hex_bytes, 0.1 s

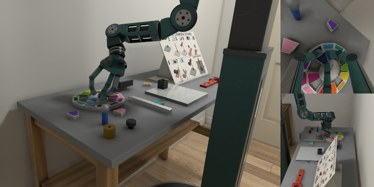R -141 266 755, -43 86 -27, -72 -15 67, 31, tips 0 -25 153, 15 9 150, -26 15 153. Base. Camera 317, 2 32 95, 100 -5 0

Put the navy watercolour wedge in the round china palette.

7F080980F800800800E33800800800800800800800800800800800800
